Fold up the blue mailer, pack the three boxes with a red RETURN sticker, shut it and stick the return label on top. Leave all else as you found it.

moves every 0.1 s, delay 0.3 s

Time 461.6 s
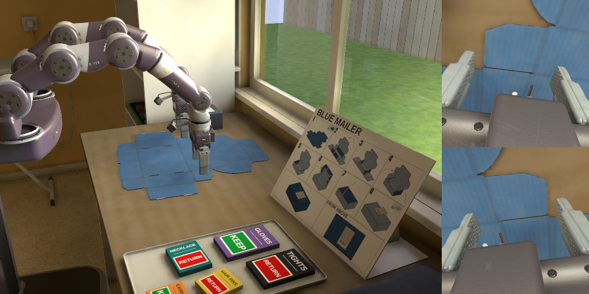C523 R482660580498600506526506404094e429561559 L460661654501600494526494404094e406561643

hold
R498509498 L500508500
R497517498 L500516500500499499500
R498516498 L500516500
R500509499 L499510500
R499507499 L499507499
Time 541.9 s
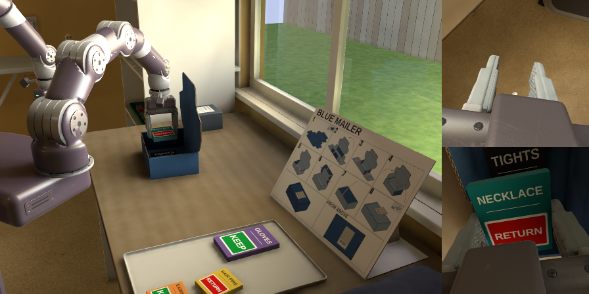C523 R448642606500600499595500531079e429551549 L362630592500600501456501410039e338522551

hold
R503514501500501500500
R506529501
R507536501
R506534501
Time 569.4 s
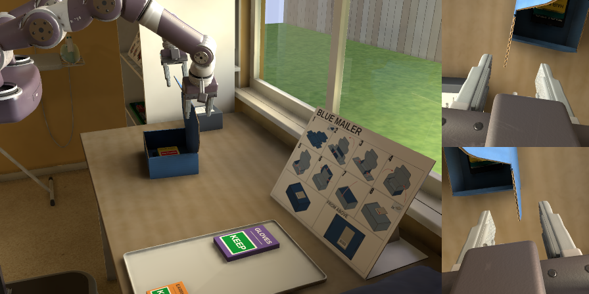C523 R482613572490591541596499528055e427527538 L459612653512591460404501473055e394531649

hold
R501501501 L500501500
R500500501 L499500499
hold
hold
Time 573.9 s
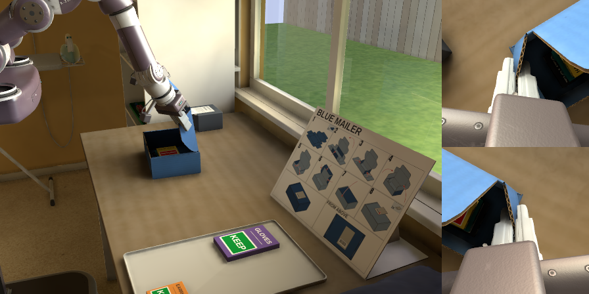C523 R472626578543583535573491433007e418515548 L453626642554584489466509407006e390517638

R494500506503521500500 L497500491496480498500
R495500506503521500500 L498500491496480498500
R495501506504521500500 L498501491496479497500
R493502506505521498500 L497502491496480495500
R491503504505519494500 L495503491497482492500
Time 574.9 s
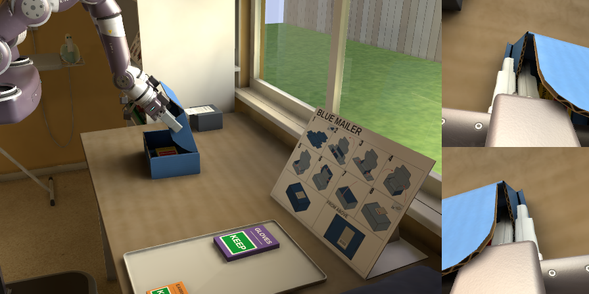C523 R464629582570570512513504401007e410522566 L449629635568570522534496406006e388524620

R487515497502496478500 L487516497507504479500
R489516497500494478500 L488516498509506480500
R490515496499493480500 L488515499510507483500
R493509497499495487500 L492509499507504489500
R496503499 L496503498
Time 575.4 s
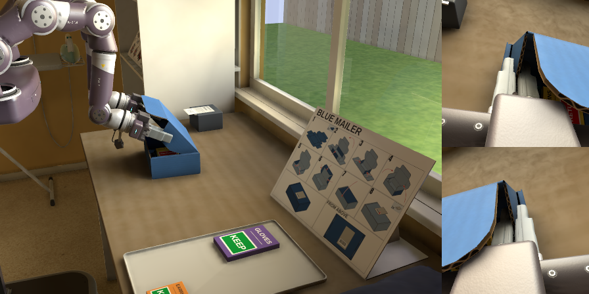C523 R458637580591536519520503402007e410548574 L442637634590536524527497404006e390548619

Le485502500
L499499498500501500500
L499499499
hold
L499499499500500500510
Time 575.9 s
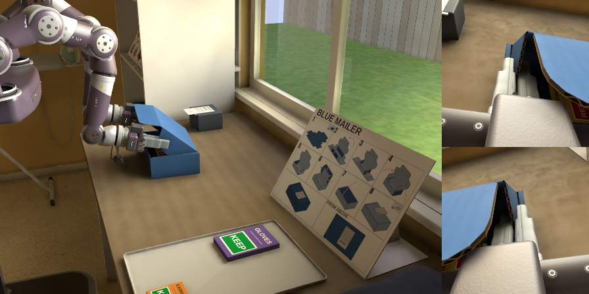C523 R457640580594526523524500403007e410557574 L441640634594526523523500403006e388557620

hold
hold
hold
L498499499500500500503
L489497498
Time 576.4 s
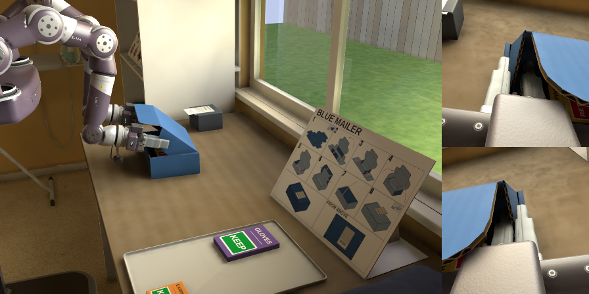C523 R457640580594526523524500403007e410557574 L441640633594526522523500403016e388557620

L478494496500500500504
L467492497500501500500
L463491501501503501504
L470487514504509506500
L481481526507516510506
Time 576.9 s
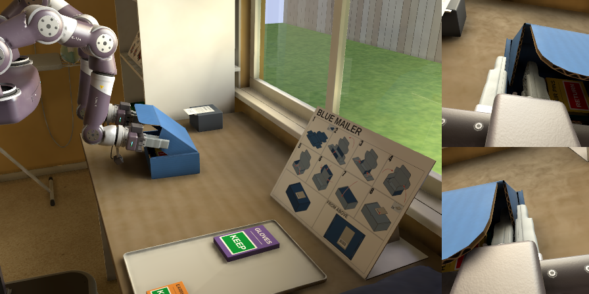C523 R457640580594526523524500403007e410557574 L432638632594526522523500403023e386555620

L490476529509520511500
L495473524509522512510
L501472514510523514500
L507471505510524514511
L511470499510524514500
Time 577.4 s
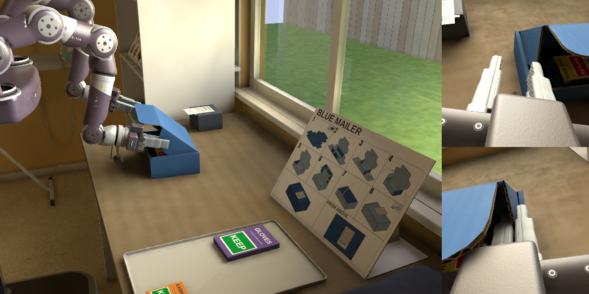C523 R457640580594526523524500403007e410557574 L423628643591541500494513401043e376536646

L511471497510523514510
L511472496510523514500
L511473494510522514508
L512479486510521513500
L513487474509520512506
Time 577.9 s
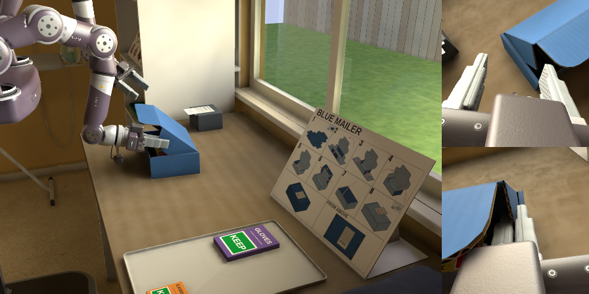C523 R457640580594526523524499403007e410557574 L427613643571565474450521416064e369510647

L514495461508518511500
L515501451507517510506
L515504445507516510500
L514505443507516510505
L514505442506516510500
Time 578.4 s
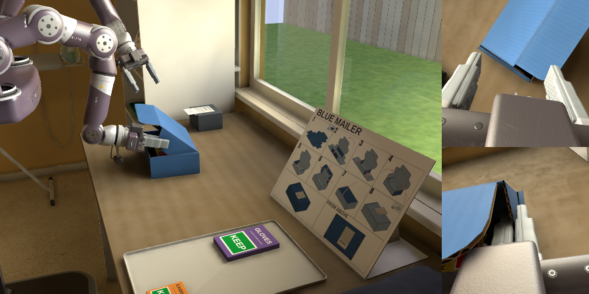C523 R456640580594526523524499403007e410557574 L435608627543583464420518443084e376502635

L514506445506516509504
L513508451505514508500
L510512459504511507500
L505519476503507504500
R499499500500500500511 L501524491
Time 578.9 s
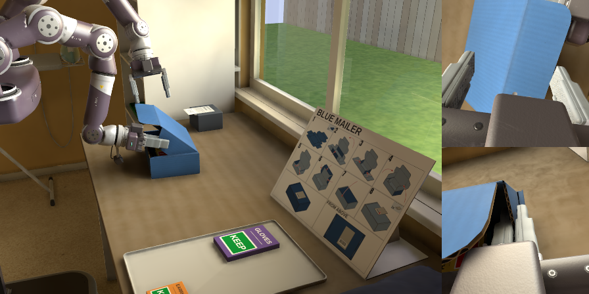C523 R457640580594526523524499403007e410557574 L444612598517593466405507471093e388507617

L499516498499500500500
hold
L499500501
R498498499500501500503
R488496497
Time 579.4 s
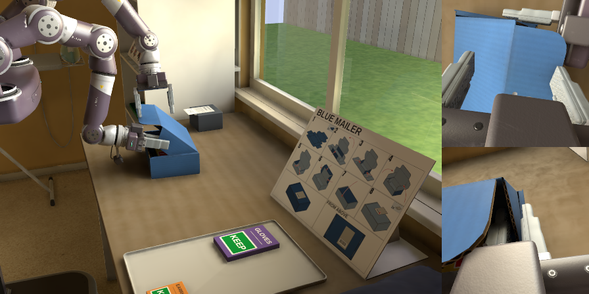C523 R456640580594526523524499403018e410557574 L445620592511594467403503477093e393514613

R477493494501500500504
R468493488500498500500
R468494480498496501504
R484496469493489505500
R501497463490482507507
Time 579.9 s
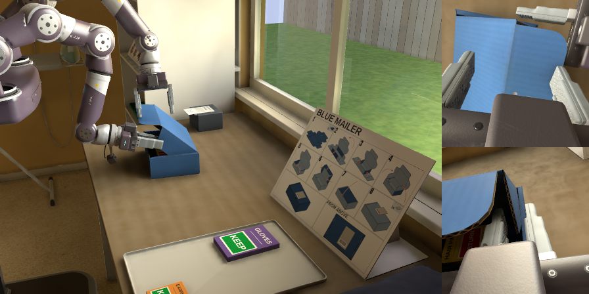C523 R448638577594526524525499403025e407557576 L445620592511594467403503476093e393515613

R511497466488478508500
R515497474487476509511
R515497487487475509500
R515498497486474509511
R515499502485474509500
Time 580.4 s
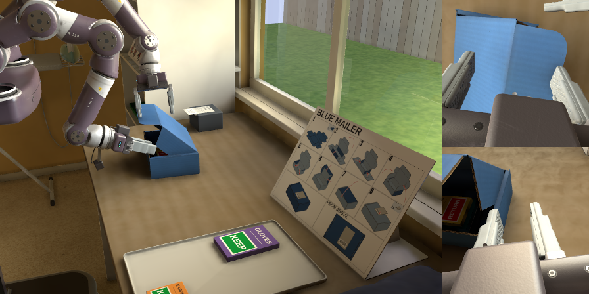C523 R448637562581541541550488414046e422551549 L446620592511594467403503476094e393515613

R515500503485475509510
R514502504485475509500
R513503505485475509509
R510505509486476510500
R507507513485476510509
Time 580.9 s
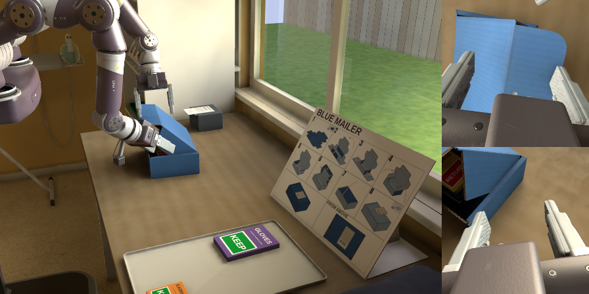C523 R456637561549565558584481450068e425532528 L445620592511594467403503476093e393515613

R505510517485475509500
R503512520485475509508
R501513521485476509500
R501512518486478508500
R500508510491486505500
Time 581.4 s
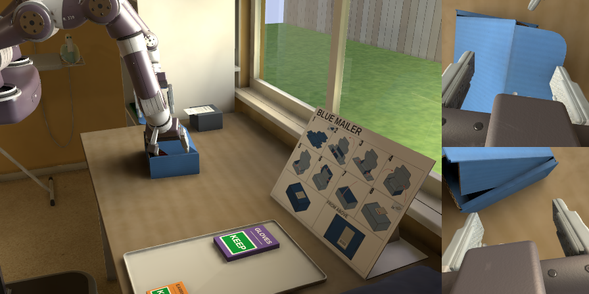C523 R462642569507587549600491502094e427530537 L446620592511594467403503476094e393514613

hold
hold
hold
hold
hold
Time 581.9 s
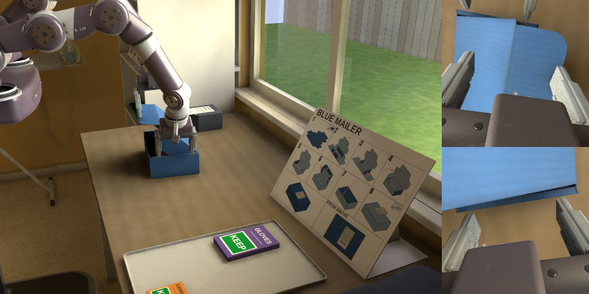C523 R463646575491593537597500524094e428536544 L446620592511594467403503476093e393514613

L499500501
hold
hold
hold
R499506503
R499513506
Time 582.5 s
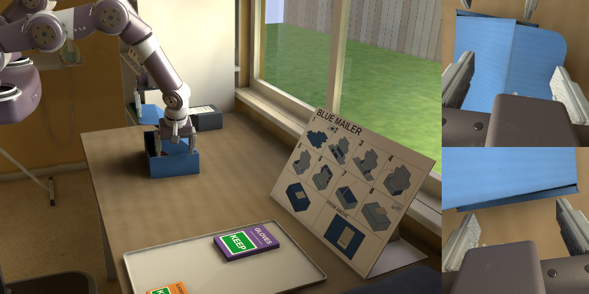C523 R463646575491593537597500523094e428536544 L446620592511594467403503476094e393515613

R499515506 L501501501
R499513503 L502503502
R499508501 L499509501
R498508500499501501500 L497516500
L498522500501501500500
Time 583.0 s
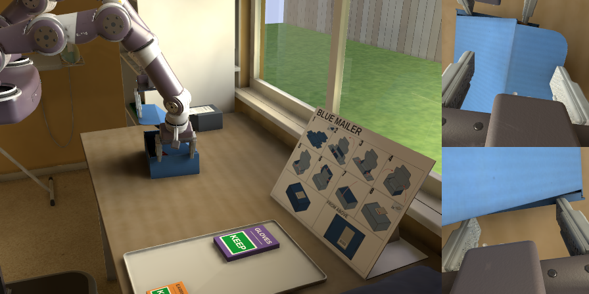C523 R463650576492592537597499524093e429540545 L446621592511594467403503476094e394515613

L502523501
R498508500 L506522502
L511518504
L515515504500500499500
L517512505
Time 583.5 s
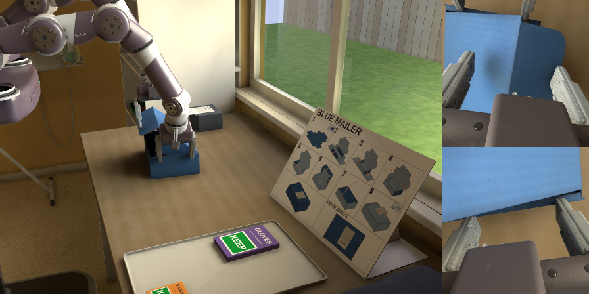C523 R463650577492592538597499523093e429541545 L446631592510594468403503477094e397523613

L518508505
L518506505
L513503503
L506501502
hold
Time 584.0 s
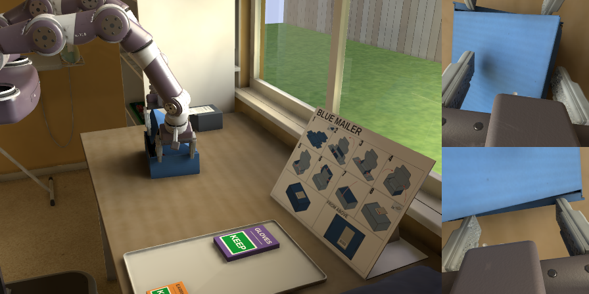C523 R463650577492592538597499523093e429541545 L453637594510594467403503477094e401533614

hold
L499506499
L497513498
L496515497500500497500
L495512498501500496500
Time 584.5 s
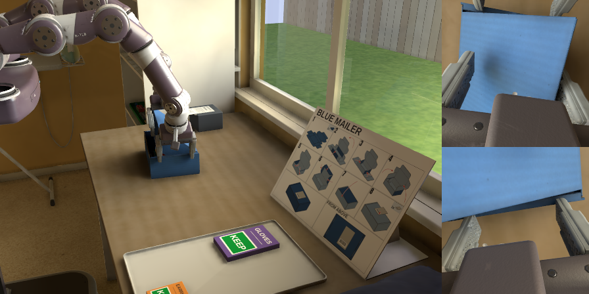C523 R463650577492592538597499523093e429541545 L454638594511594468403503477094e402534614

L490512497
L484512496499500503500
L478511495499500505500
L473511494499500506500
L476511495498500507500
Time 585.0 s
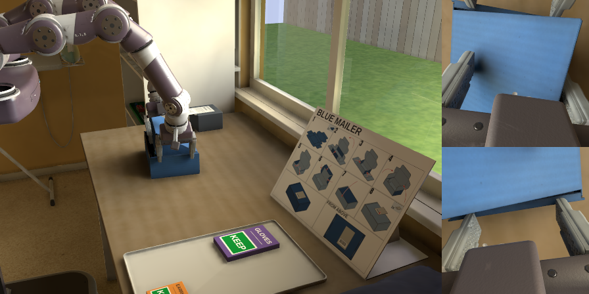C523 R463650577492592538597499523093e429541545 L452644594516594469403509477094e401535613

L486510497498500506500
L492510499
L494509499
L497506499
hold
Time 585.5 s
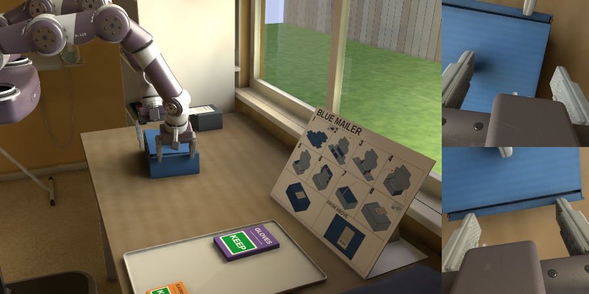C523 R463650577492592538597499524093e429541545 L445648592510594467403502476094e401536613

hold
R498490500 L497484499
R498472500498501501493 L498467501500500502496
R500461501 L501460507500501498500
R498463501499500499478 L501465515501501493490
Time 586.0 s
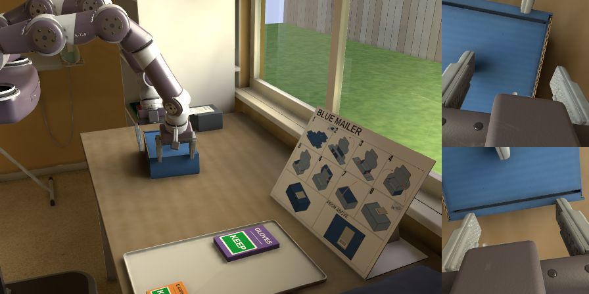C523 R463649576491592537597500523094e429540545 L444648592509594467403501476093e401535612

R499472502 L506476529502500487500
R501481503500499499473 L511487542503500481488
R503487504500499498500 L515494552504501477500
R504489504500500497476 L515497557505501476489
R503490504500500497500 L514497558505500475500
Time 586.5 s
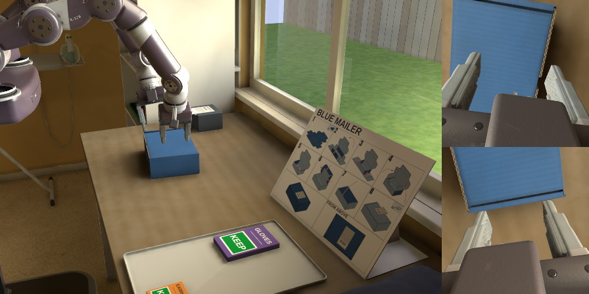C523 R463633577493593537597498523037e425526545 L447633603526592470405520477068e395522619

R502490503500500497487 L513497559506498475500
R502490503500500497500 L513498559509494478500
R503490503500500497500 L513500560511490482513
R504490503500500498500 L514501561512486485500
R504491503500500498500e500499501 L513502561513483488520e482534504
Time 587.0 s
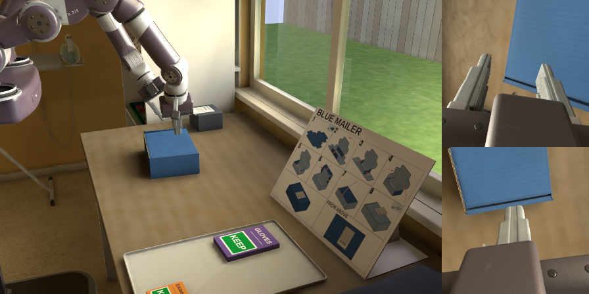C523 R465628579498593536597493523000e423522546 L455632634563575481423560479057e382531634

R503490503500500497500e500499501 L512503561514480489500e483538500
R502490503500500497500e497494502 L510502561514479490512e491537501
R502490503500500497500e499496501 L509502561514479491500e498536503
R503491503500500497500 L509502557513480491500
R502494502 L505502536509487494500
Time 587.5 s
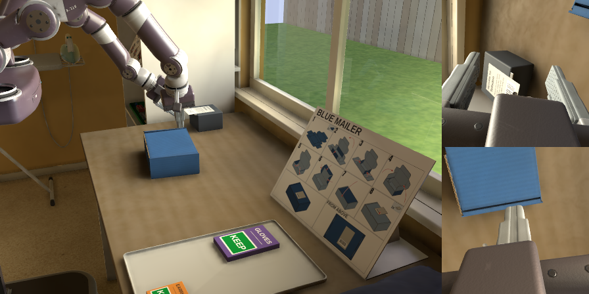C523 R468623581502593536597489523000e421519546 L461634667578560519445580476094e374548638

L501499513
hold
hold
hold
hold
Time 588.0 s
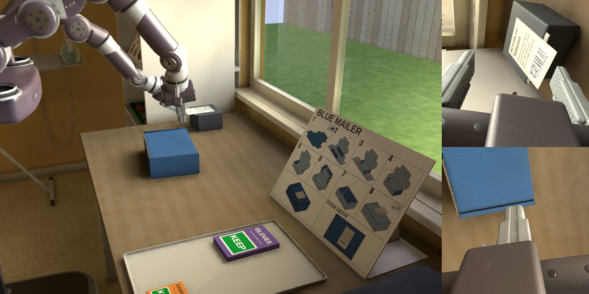C523 R469621582505593536596486523000e420517547 L463635684576550541456587477094e375557639

R500500500 L500499499
L500499498
R499500499
hold
hold
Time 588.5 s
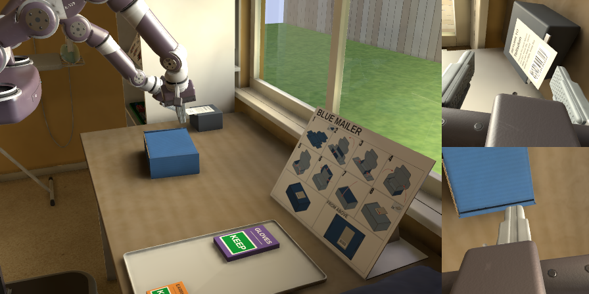C523 R469621582505593536596486523000e420517547 L463635684576550541456587477094e375557639

hold
B499496505
B498486519
B497475534
R500499496500500500500 B497470541
L500497496 B497474534
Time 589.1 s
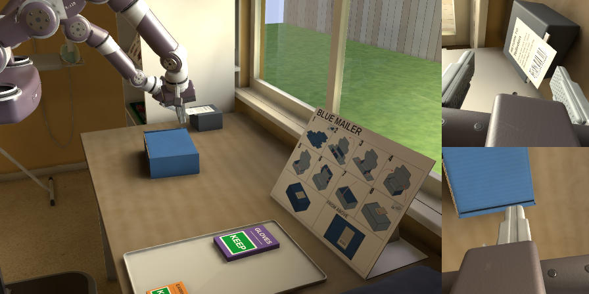C523 R469621584504593536596486526000e421517546 L461635685576550542456587476094e374557638

B498486518
hold
hold
hold
hold
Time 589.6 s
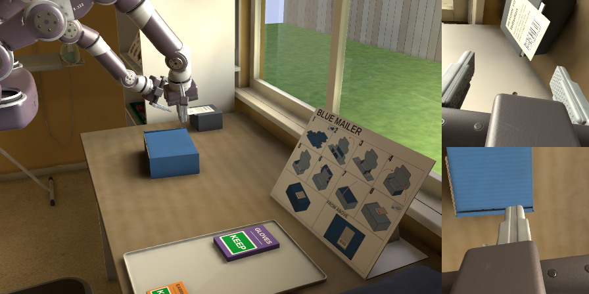C523 R469621585500593537593486534000e424517546 L452634685571550550459587472094e369557632

R499499496
hold
hold
hold
hold
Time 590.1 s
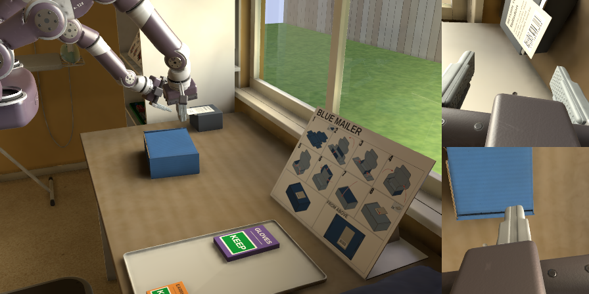C523 R469621586500593536593486534000e424517546 L452635686571550550459587472094e369557632

R499501500500501500500e500501500 L505509501503505495476e504515507
R500502501500502500500e501503501 L511519501505511491460e506532514
R501503502500503500500e501503501 L513525501505513489460e506539516
R501503502500503500500e501503501 L513523501505512490482e506539516
R500503502500502500500e501503500 L511518500504509492500e506532513
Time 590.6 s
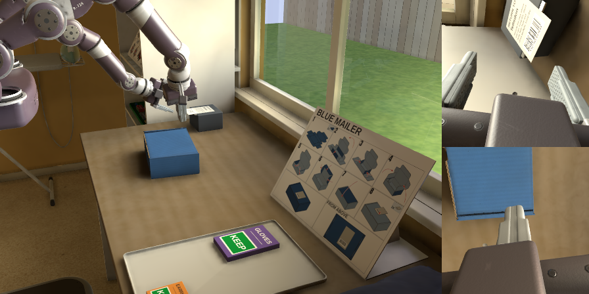C523 R469621587501593536593486533000e424518546 L454639687578543546462590478058e370563635

R499502501500502500500e501503501 L510511501502506494500e506524510
R499501500 L511506502501504497500
R500502500500502500500 L512503504
R500502501 L512503504
R500502501500501500500 L510502504
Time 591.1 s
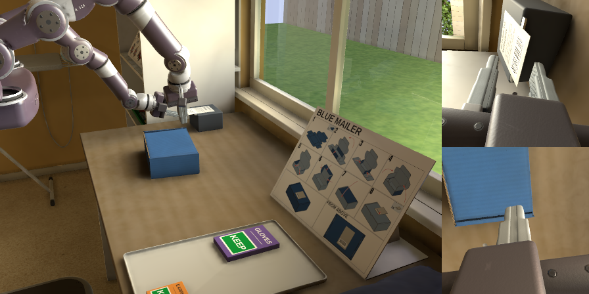C523 R469623588502593536595486529000e424519547 L461648688588531536471595488040e373576641

L505500502
L501499500
hold
L499498499500500500460
L499499499
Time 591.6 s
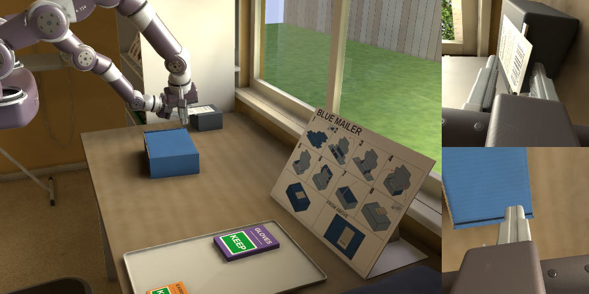C523 R470624589503593536595486527000e425520548 L466649690588531535471595488040e375582642

hold
hold
hold
hold
Re501502501 L496491498e502487501
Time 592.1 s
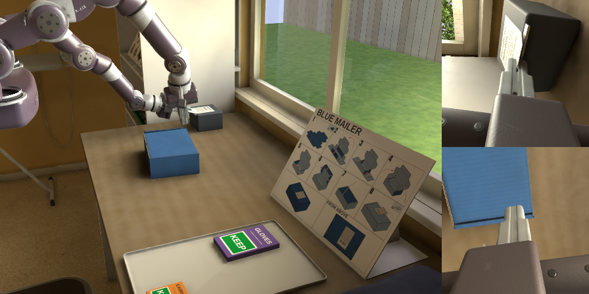C523 R470624589503593536595486527000e425520548 L466649690589530535472595489000e375582642

Re501501499 L492481497e501474501
R498498499e501501499 L485473494e497465500
L481465491
L479466486
L479469480
R500500500500501500500 L483477467500501500500
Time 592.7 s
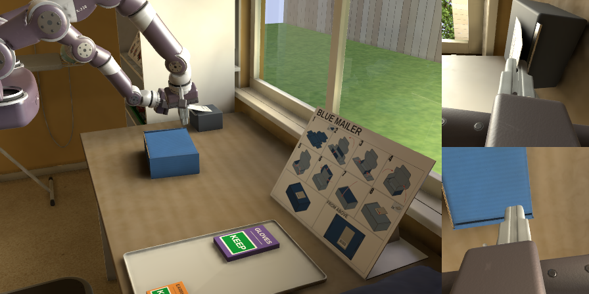C523 R470624589503593536595487527000e425519548 L462640689588531535471595488000e373568641

L487485455500502500500
R500500499 L490492444500503500500
R500500499501501499500 L492497437500504500500
R499501500e501502500 L493499434500504500500e506487469
R499500500500501500500e500502502 L493499434500504501500e509487468
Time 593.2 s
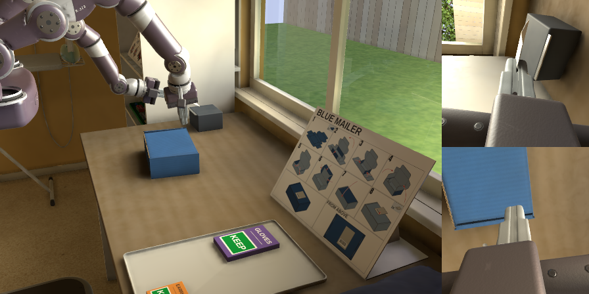C523 R470624589503593536595487527000e425520548 L453629672589531534471595489000e370551631

R499500500e500502502 L492499434500504501500e511488466
R499500500500501500500 L492499433499504500500
R500500501 L492499434499504500500
L492499434500504500500
R499500500500501500500 L492499434500504500500
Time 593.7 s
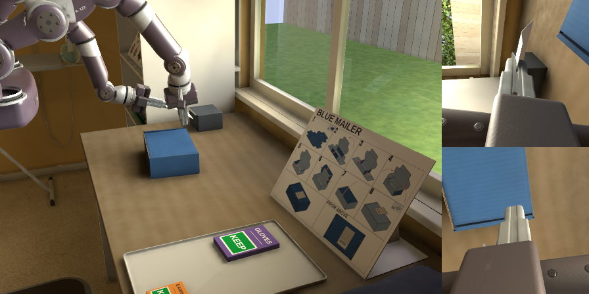C523 R470625589504593536596486525000e425520548 L449628637590533528468594490000e373544613

R499501500 L492499438500503501500
L494499461
L498499485
hold
hold
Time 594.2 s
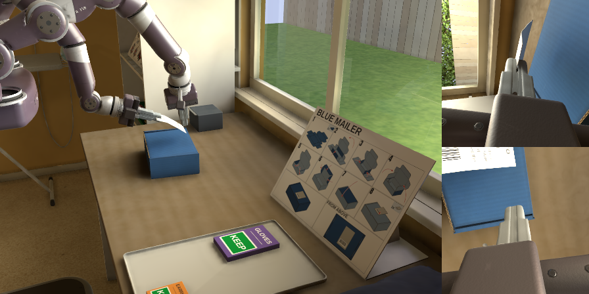C523 R470626589504593536596487524000e425521548 L445628604591534524467594492000e373543593

hold
L499499500500501500500
R498498500
R498498500
hold
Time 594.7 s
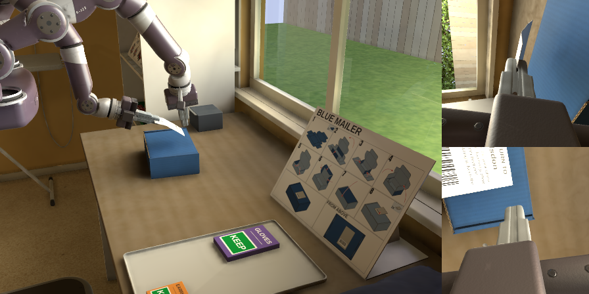C523 R470626589504593536596487524000e425521548 L446628603591534523467594492000e373543593

hold
R496505515 L499509501
R492511529 L498519501
R492515533 L497522502499500499500
R493516530500500499500 L495519501
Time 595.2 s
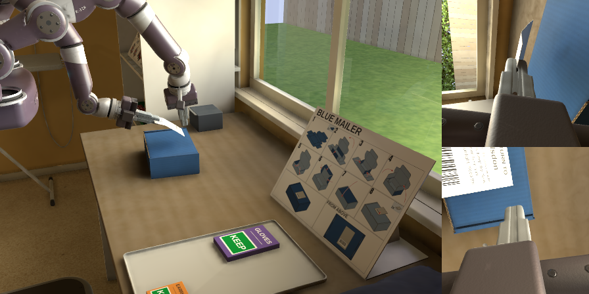C523 R469626592504593536596486524000e425522550 L446630603591534523467594492000e373544593

R493517526 L493517499500500500500
R493517521 L493514498
R495516517 L494513498
R496517514 L495511499
R497518510 L496509499
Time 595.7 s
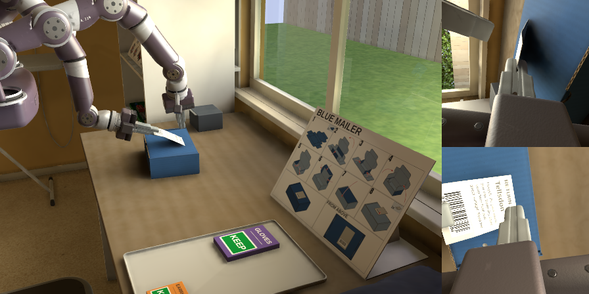C523 R465636607504593536596486524000e423531560 L444640603591534523467594492000e375554593

R498517506 L497507499
R498515503
R498514501 L499501500
R499513500
R500511500 L499499500
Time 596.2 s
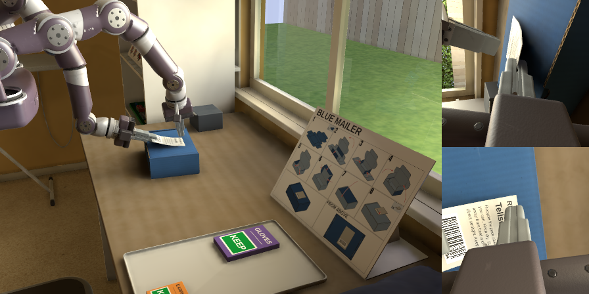C523 R464645612504593536596486524000e423540563 L442645603591534522467594492000e375558592

R500507499
hold
hold
L500500500
hold
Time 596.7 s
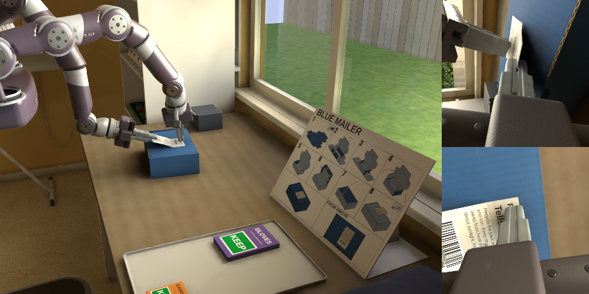C523 R464648612505593537596486524000e424543564 L443645603591534523467594492000e375559592

R499507499
hold
L500499500500500500514
hold
hold
hold
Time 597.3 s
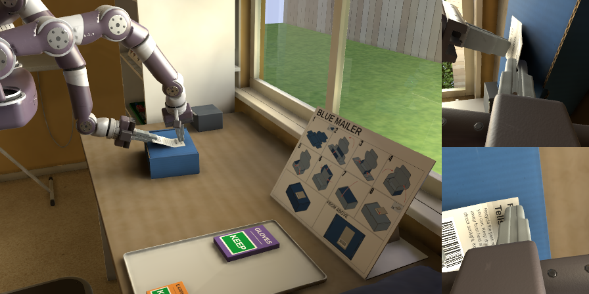C523 R464648612505593537596486524000e424543564 L443645603591534523467594492000e375559592

L498499500
L493497499
L488495497
L484494496
R499504499e501505502 L484493502500500500506e499490498
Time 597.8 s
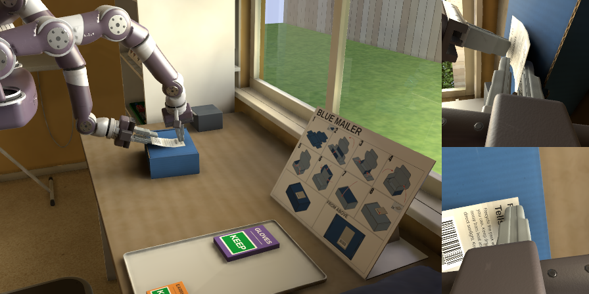C523 R464648612505593537596486524000e424543564 L442645603591534523467594492014e375558592

R497495499 L487490516
R491489498 L489487530500500500510
R478490495 L490485540
R470497493e496487501 L490485545500500499511e507487540
R479505495e495495503 L491487547e509489543
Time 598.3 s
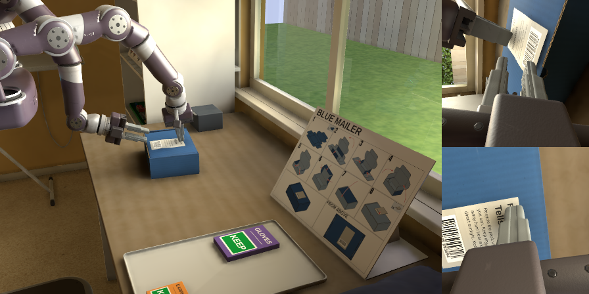C523 R464648612504593536596486524000e424543564 L435642604591534522467594492020e374554593

R492509498 L494489545
R498510499 L496491540
R499509499 L496494532
L496497522
R498503499 L497500513
